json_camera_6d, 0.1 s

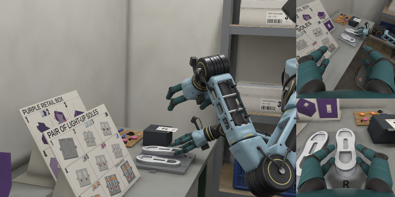R 122 200 1777, -86 38 35, 30 -17 94, 49, tips 19 -32 131, 19 32 131, -19 34 131, -19 -35 131. L 115 10 1303, -24 40 88, 96 -3 27, 85, tips 19 51 131, 19 -51 131, -19 -51 131, -19 51 131. Base. Camera 592, 3 -98 -19
{"right": {"position": [0.122, 0.200, 1.777], "rotation": [-0.418, -0.908, -0.031, 0.304, -0.172, 0.937], "gripper": 0.049, "thumb": [0.019, -0.032, 0.131], "index": [0.019, 0.032, 0.131], "middle": [-0.019, 0.034, 0.131], "ring": [-0.019, -0.035, 0.131]}, "left": {"position": [0.115, 0.010, 1.303], "rotation": [-0.132, -0.915, 0.381, 0.962, -0.026, 0.270], "gripper": 0.085, "thumb": [0.019, 0.051, 0.131], "index": [0.019, -0.051, 0.131], "middle": [-0.019, -0.051, 0.131], "ring": [-0.019, 0.051, 0.131]}, "base": [0.000, 0.000, 0.000]}

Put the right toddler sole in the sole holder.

{"right": {"position": [0.132, 0.206, 1.776], "rotation": [-0.418, -0.908, -0.031, 0.304, -0.172, 0.937], "gripper": 0.048, "thumb": [0.019, -0.033, 0.131], "index": [0.019, 0.032, 0.131], "middle": [-0.019, 0.010, 0.125], "ring": [-0.019, -0.012, 0.126]}, "left": {"position": [0.115, 0.010, 1.303], "rotation": [-0.132, -0.915, 0.382, 0.962, -0.025, 0.271], "gripper": 0.086, "thumb": [0.019, 0.051, 0.131], "index": [0.019, -0.051, 0.131], "middle": [-0.019, -0.052, 0.131], "ring": [-0.019, 0.051, 0.131]}, "base": [0.000, 0.000, 0.000]}
